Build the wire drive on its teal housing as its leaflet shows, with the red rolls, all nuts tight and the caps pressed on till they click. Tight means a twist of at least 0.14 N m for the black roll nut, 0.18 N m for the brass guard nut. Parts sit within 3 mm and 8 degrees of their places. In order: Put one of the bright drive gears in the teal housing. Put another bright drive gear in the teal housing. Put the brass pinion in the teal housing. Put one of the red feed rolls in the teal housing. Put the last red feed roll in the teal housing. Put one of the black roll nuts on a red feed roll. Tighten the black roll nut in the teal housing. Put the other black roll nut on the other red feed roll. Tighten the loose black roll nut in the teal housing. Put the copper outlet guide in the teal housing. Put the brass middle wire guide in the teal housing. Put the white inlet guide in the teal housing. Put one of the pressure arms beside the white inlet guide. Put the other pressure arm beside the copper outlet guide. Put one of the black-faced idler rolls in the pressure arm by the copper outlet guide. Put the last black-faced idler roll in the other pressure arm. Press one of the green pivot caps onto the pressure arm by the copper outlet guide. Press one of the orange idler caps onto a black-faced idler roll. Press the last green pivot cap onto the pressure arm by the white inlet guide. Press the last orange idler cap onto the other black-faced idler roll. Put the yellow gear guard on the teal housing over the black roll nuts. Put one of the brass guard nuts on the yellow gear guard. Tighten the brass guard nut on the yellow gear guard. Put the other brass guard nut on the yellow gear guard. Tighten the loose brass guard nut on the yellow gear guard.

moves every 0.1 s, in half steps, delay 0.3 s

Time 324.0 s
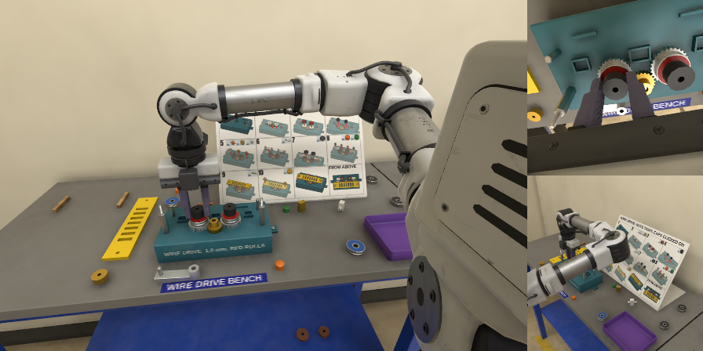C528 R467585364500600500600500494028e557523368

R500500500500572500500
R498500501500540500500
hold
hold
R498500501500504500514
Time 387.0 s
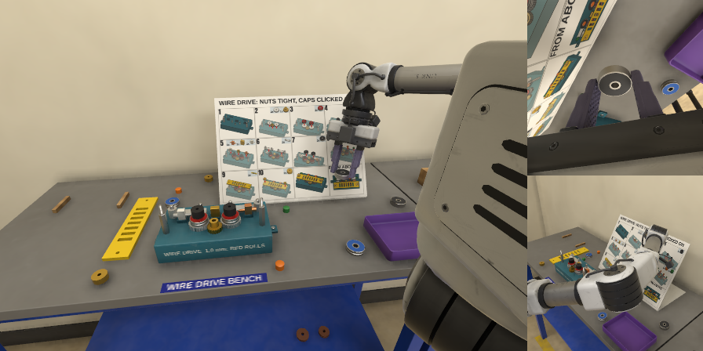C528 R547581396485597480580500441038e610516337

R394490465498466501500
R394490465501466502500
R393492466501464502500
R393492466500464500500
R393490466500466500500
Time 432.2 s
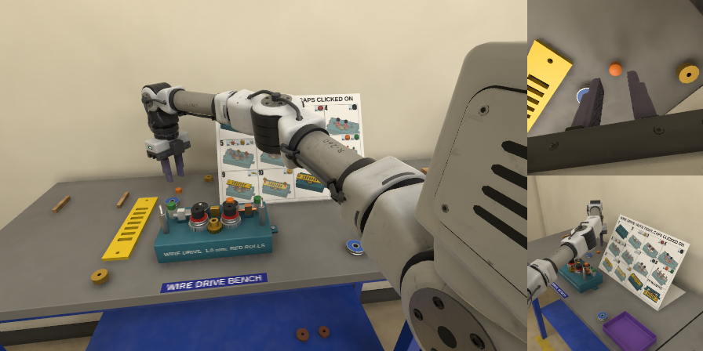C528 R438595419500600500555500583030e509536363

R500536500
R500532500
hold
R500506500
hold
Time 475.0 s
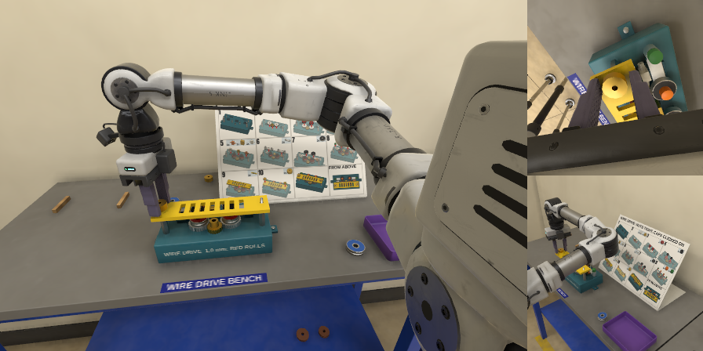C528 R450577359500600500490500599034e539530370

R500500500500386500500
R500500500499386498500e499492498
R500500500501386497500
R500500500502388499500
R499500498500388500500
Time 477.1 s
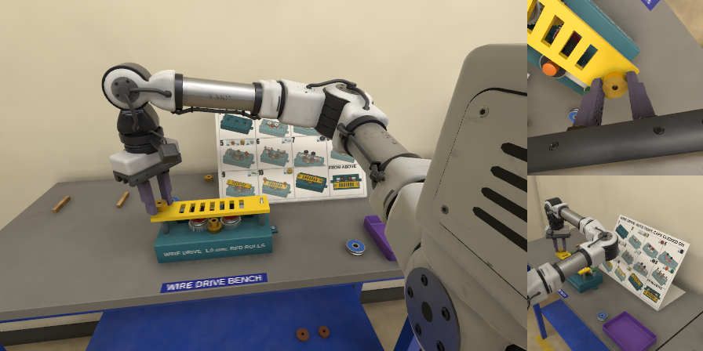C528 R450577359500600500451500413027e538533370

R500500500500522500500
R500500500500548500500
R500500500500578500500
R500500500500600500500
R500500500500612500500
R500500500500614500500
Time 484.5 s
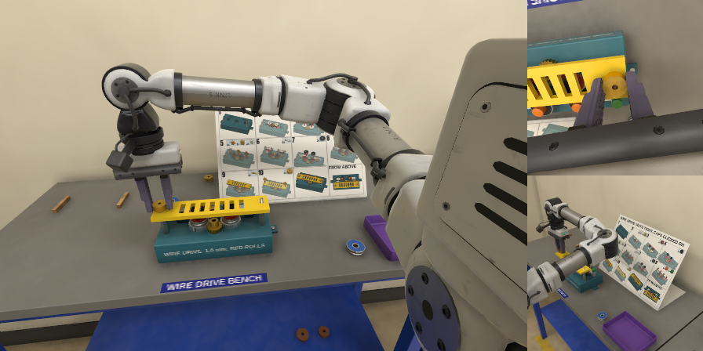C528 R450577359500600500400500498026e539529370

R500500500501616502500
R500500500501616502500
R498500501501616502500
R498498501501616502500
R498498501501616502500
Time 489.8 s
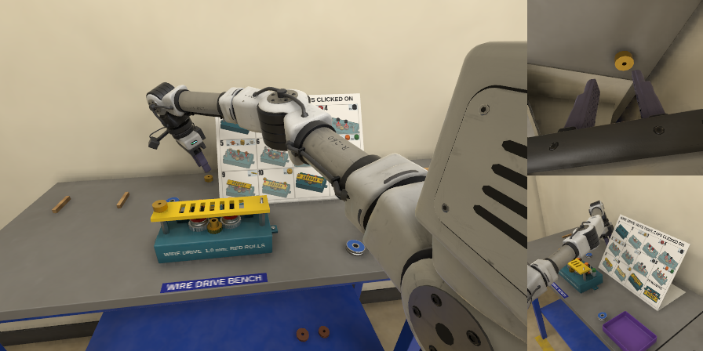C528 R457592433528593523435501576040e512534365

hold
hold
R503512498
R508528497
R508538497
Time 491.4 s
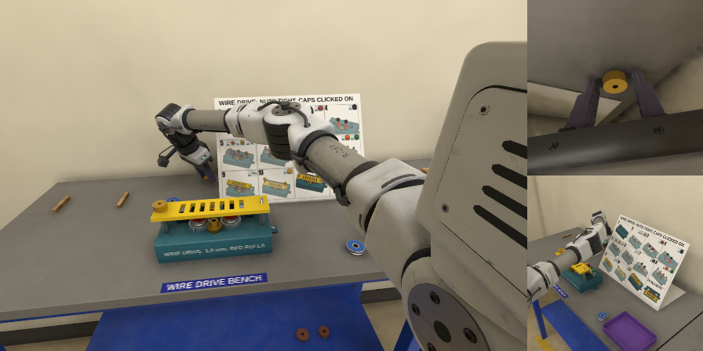C528 R458604436526593527428500569040e515539366

hold
hold
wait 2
R500476500
R500450500
R500430500
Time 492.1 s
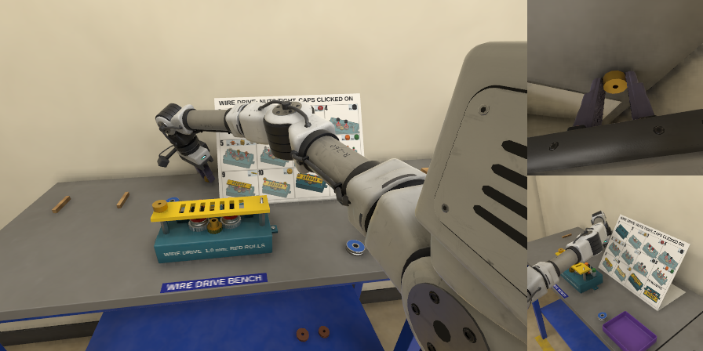C528 R458604436526593527428500569027e515539366

R500430500
R500454500
hold
hold
R500500500
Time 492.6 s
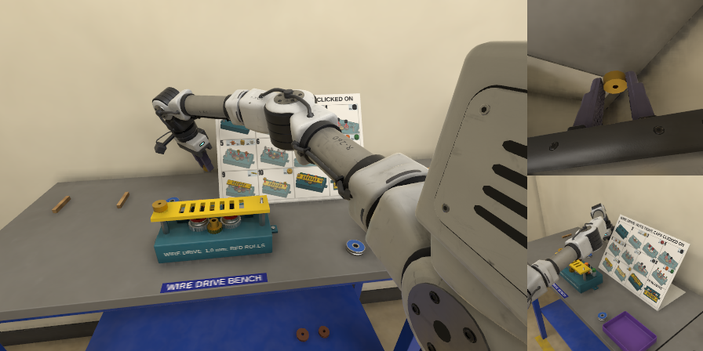C528 R458591436526593527428500569027e515533365

R499496498
R499482496
R496470491
R488474467
R480490439
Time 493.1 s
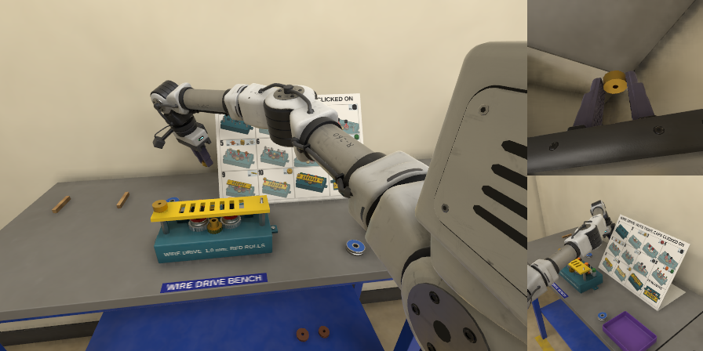C528 R458589435526593527428500569027e515532365

R483508417
R491520412
R497530413
R500530421
R501524437
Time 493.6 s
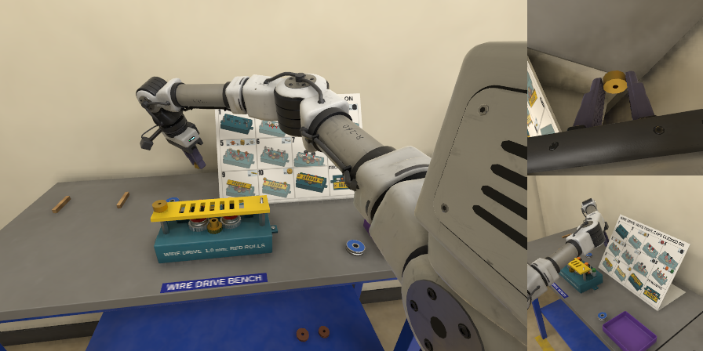C528 R454587420526593528427499569027e521527366

R501516456
R500508476
hold
hold
hold
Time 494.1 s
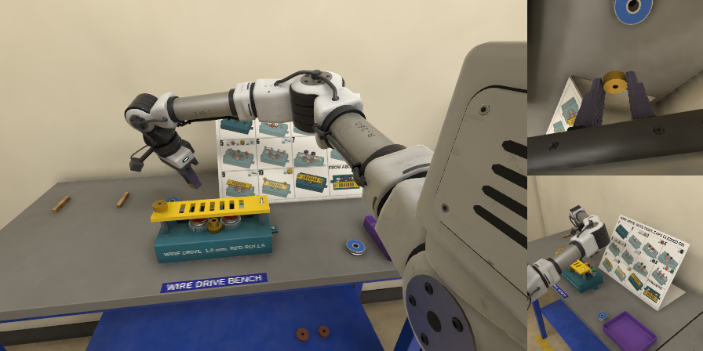C528 R454592406526593528427499569027e526527368

R500522500
R500542500
R500552500
R498544501
R500534500
R500524500
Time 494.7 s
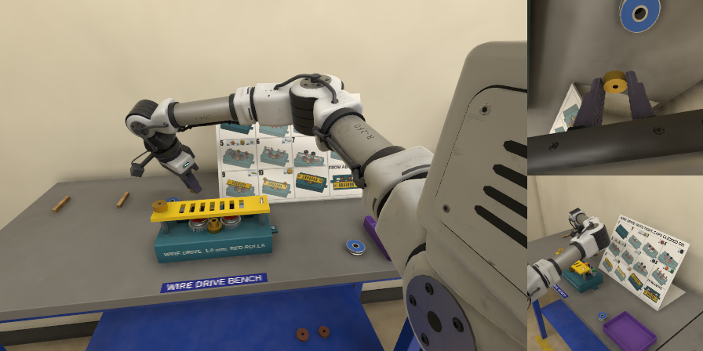C528 R454598406526593527428500569027e526531368

hold
R500506500
hold
hold
R500506500498500501514
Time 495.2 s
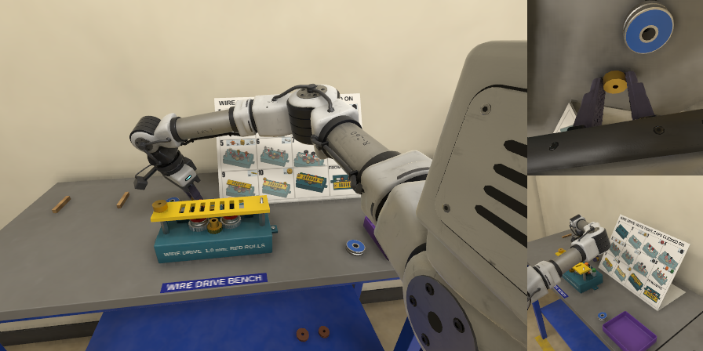C528 R454603406526593528428500569027e525533368

R500506500498500501513
hold
hold
hold
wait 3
R500482500500502500500
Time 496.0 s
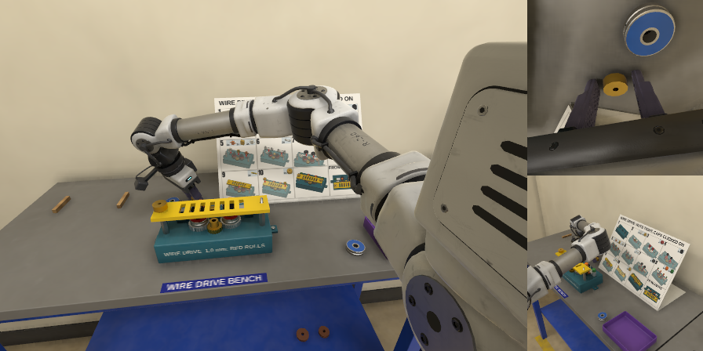C528 R454604406525593527428500569040e526533369

R500464500497504502500
R499452498489516512500
R502454499480528523500
R502470499475536531500
R502488499475538534500
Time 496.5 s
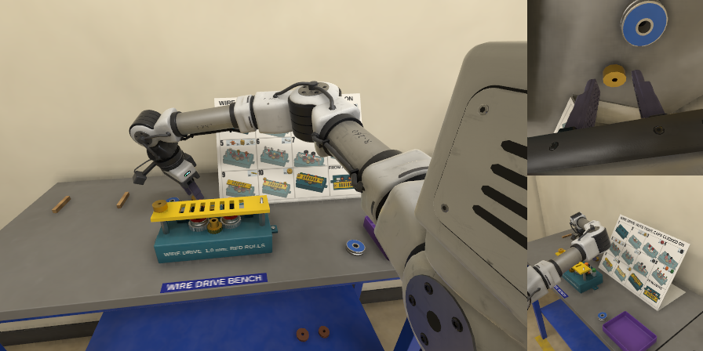C528 R454598405523594523431500572040e527531368

R499500498479532529500
R498500501486522522500
R498500501493512512500
hold
hold
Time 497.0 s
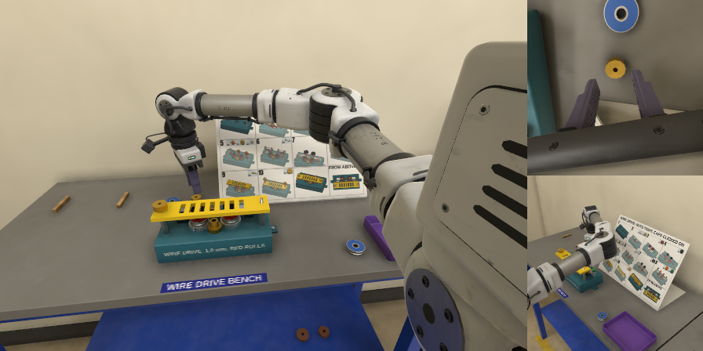C528 R454594405502600501454500589040e536535370

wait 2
R500508500500492500500
R500516500500484500500
R500526500500480500500
R500534500500480500500
R500540500500486500500
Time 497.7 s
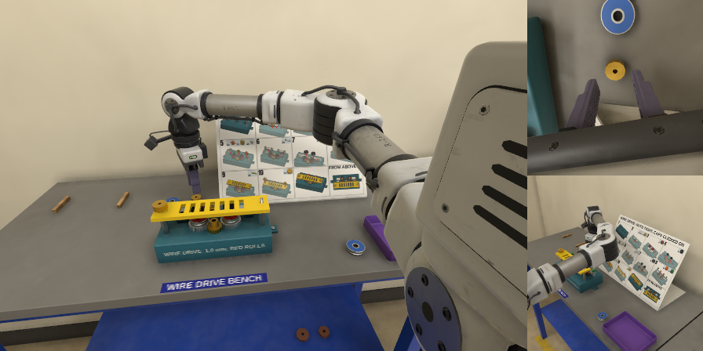C528 R454595405500600500453500588040e537536371

R500540500
R500526500
hold
hold
R500500500500500500460
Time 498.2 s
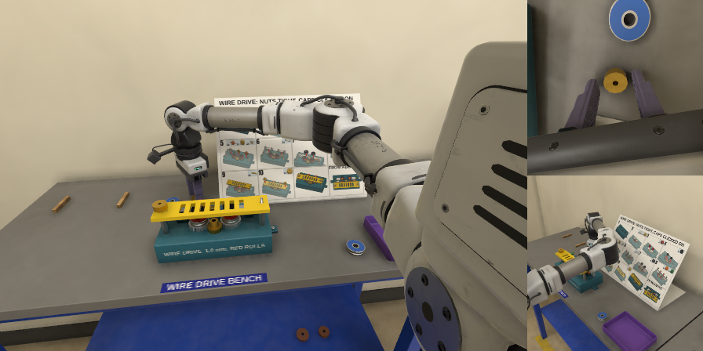C528 R454604405500600500443500582040e537540371

hold
hold
hold
hold
hold
hold
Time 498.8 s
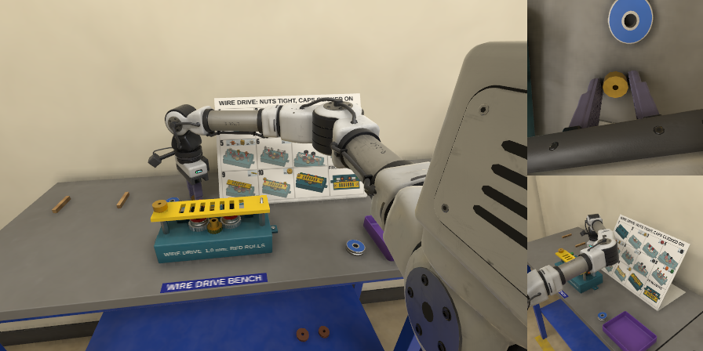C528 R454604405500600500443500582026e537540371

hold
R500476500
R500450500
R500430500
R500432500
R500454500
R500484500500500500500
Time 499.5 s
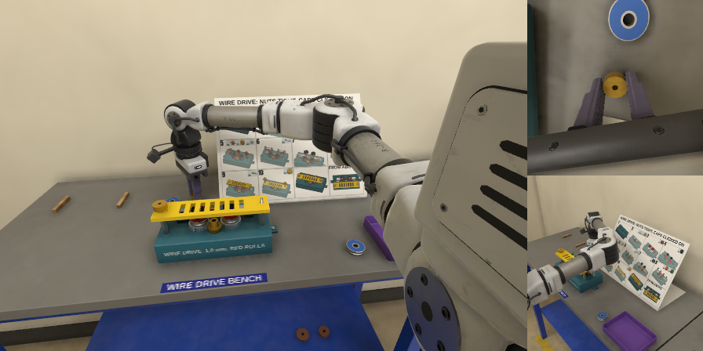C528 R454598405500600500443500582026e537536371

hold
R500500500
R503498498500498500500
R512494489500486500500
R526488478500468500500
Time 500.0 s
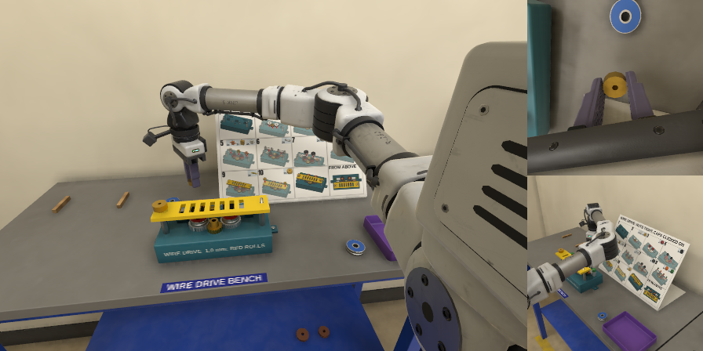C528 R454591406500600500443500582026e537533370

R542480462500448500500
R556474450499434498500
R565474442499424498500
R567472438499420498500
R568472440499420498500e575500490
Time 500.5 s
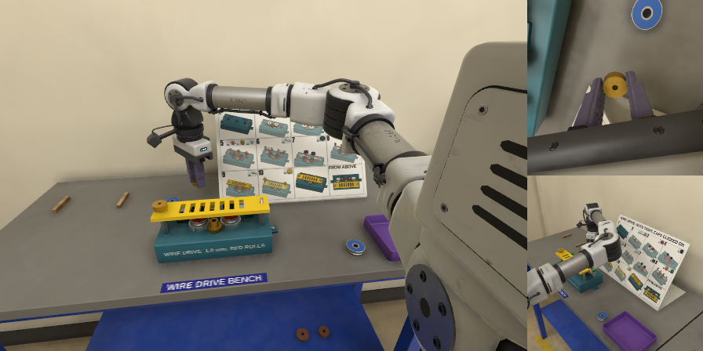C528 R461587400499600501423499564026e548531370

R568470440498420497500
R568470440498420497500
R567470438499418498500
R567470438497418499500
R566470441496420498500
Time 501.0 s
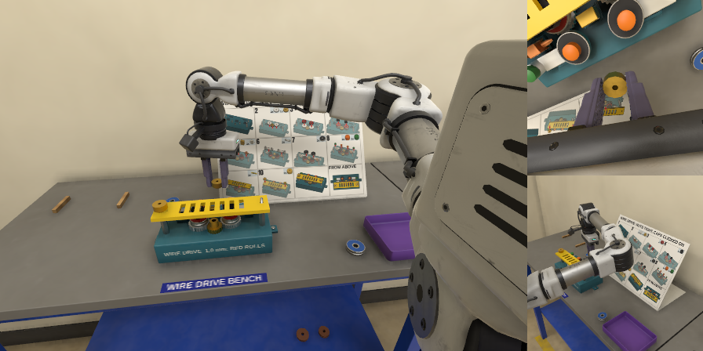C528 R478580385500600501400500499026e567530367

R565472442498422497500e564476469
R561474444499426498500e560474467
R549478455499440498500e545486474
R535484469497458499500
R519492485497478499500
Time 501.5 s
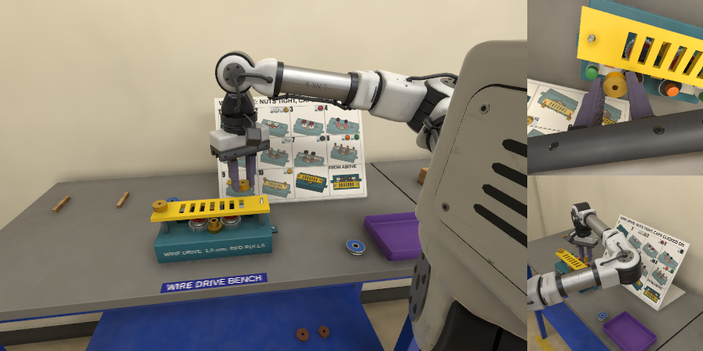C528 R494572370500600501425500434026e584527360

hold
hold
hold
hold
R502512499
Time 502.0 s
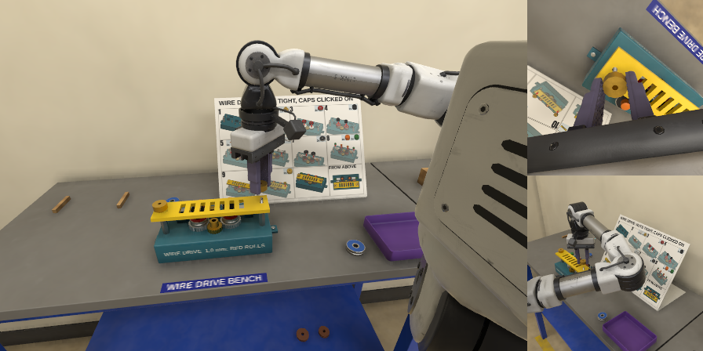C528 R501569364500600500444500417026e589528358

R502526499
R502528499
R500522500
R500518500
R500520500
hold
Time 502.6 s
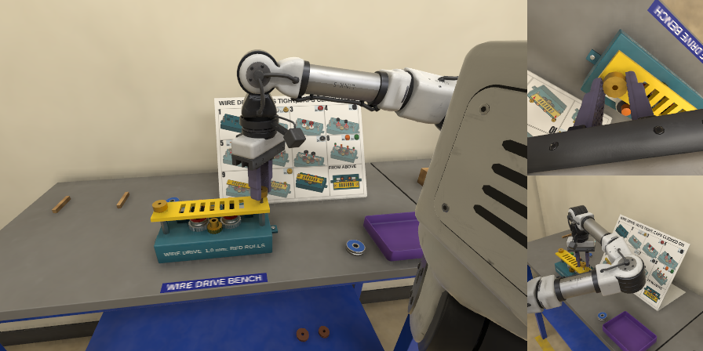C528 R501574364500600500444500417026e589530358

hold
R498506501500522500500
R500506500500548500500
R498506501502580499500
R500506500502602499500
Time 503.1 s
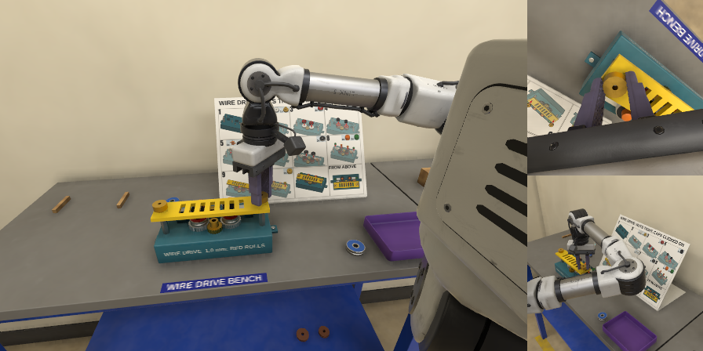C528 R501576364500600500443500418026e590531358

R500506500501616502500
R500506500501618502500
R500506500500618500500
R500506500500618500500
R500506500500618500500
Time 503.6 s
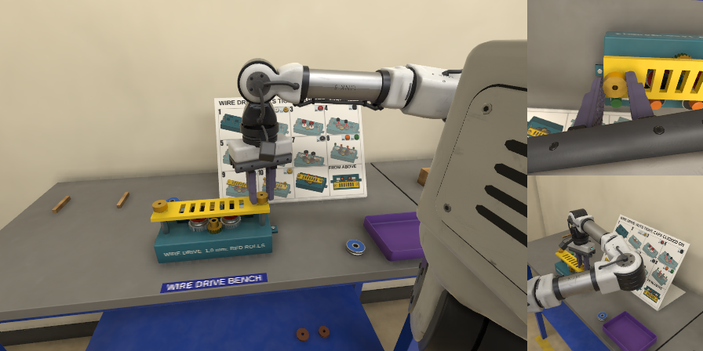C528 R501576364500600500401500484026e590523356

R500506500500616500500e499486496
R500506500502616499500e499492498
R500506500502618499500e498500501
R500506500503618501500e500502500
R500506500501618502500e503500498
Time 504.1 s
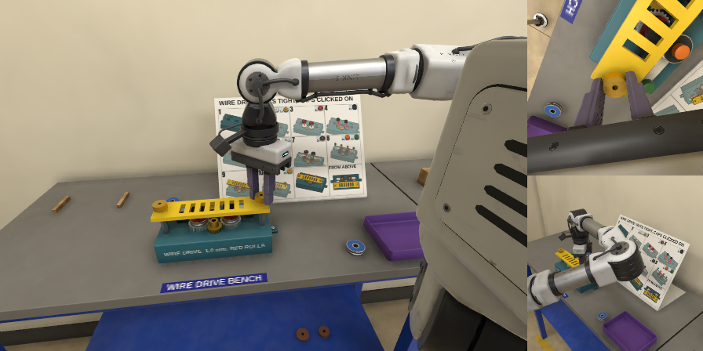C528 R501576364500600500435500576026e590516354

R500506500501618502500e500502500
R500506500500618500500e499494498
R500506500500618500500e499506503
R500506500502618499500e500500500
R500506500502616499500e501512504
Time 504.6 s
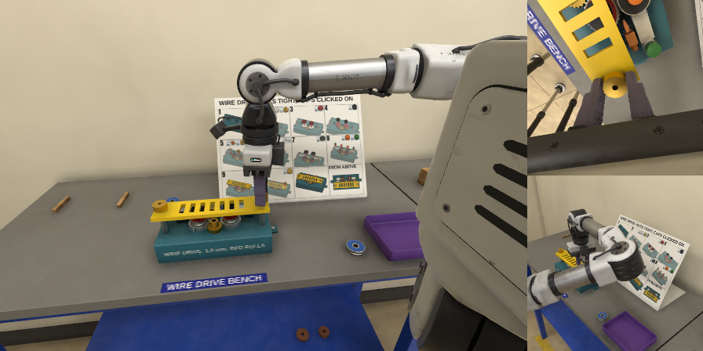C528 R501576364500600500532500595026e590516353

R500506500503616501500e500502500
R500506500503618501500e501504502
R500504500500618500500e498500501
R500504500500618500500e502496499
R500504500500618500500e498502501
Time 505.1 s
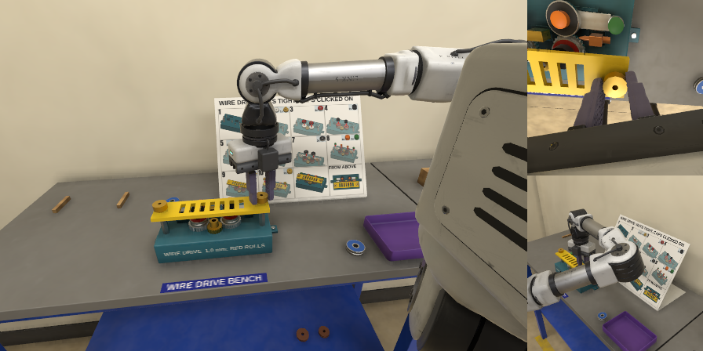C528 R501576364500600500598500522026e590516354

R500504500500618500500
R500504500501614502500e496476491
R500504500501594502500
R500504500500570500515
R500504500500540500508
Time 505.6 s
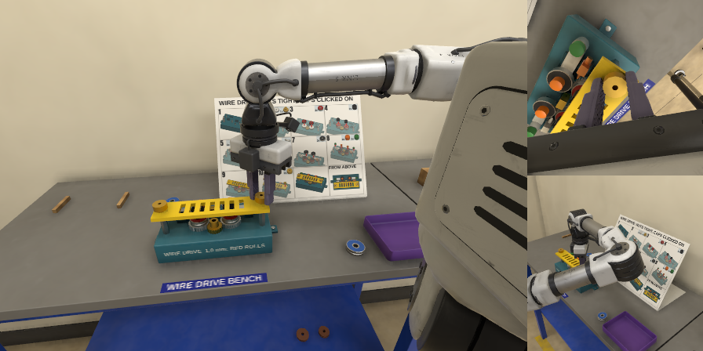C528 R501576364500600500569500427026e590513353

hold
hold
hold
hold
R500500500500496500500
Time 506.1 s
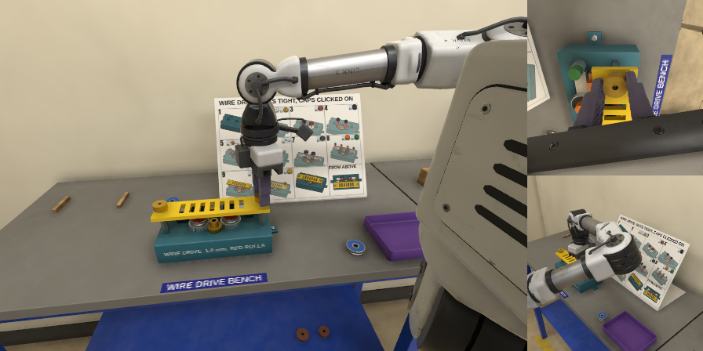C528 R501576364500600500533500406032e589510351

R500500500500478500500
R498500501500454500500
R498500501500424500500
R500500500500400500500
R500500500500390500500e504548517
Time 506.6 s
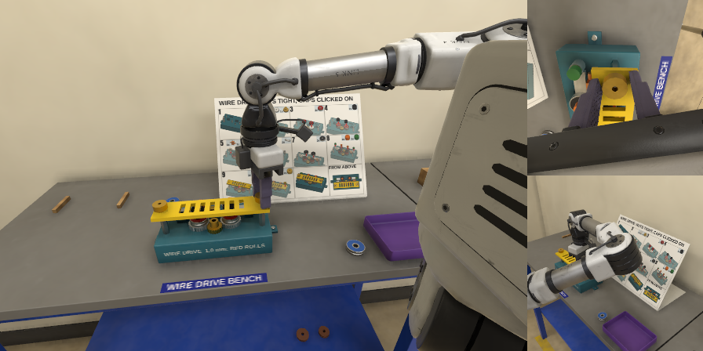C528 R501577364500600500542500409034e590512352

R500500500500388500500
R500502500499386498500
R500502500499386498500
R499500498500386500500
R500500500500386500500
